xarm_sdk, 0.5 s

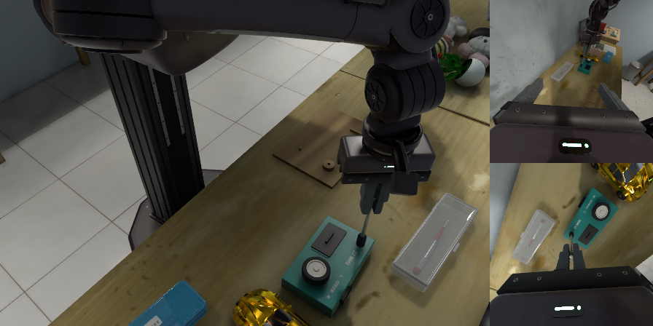R 541 -143 137, 0 0 -100, -80 -59 0, 6. L 502 251 270, 28 -88 -39, -94 -33 7, 110. Base. Camera 633 -543 619, -44 54 -72, 80 59 -5
right.set_servo_cartesian([541.5, -143.5, 136.7, -179.8, 0.0, -53.6])
right.set_gripper_position(48)
left.set_servo_cartesian([502.2, 250.9, 269.5, 169.3, -66.8, -60.5])
left.set_gripper_position(850)
base.move(0.0, 0.0, 0.0)

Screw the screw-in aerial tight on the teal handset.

right.set_servo_cartesian([541.4, -143.7, 135.2, -179.8, 0.0, -119.3])
right.set_gripper_position(0)
left.set_servo_cartesian([502.2, 250.7, 269.8, 169.5, -66.8, -60.7])
base.move(-0.1, 0.0, 0.0)
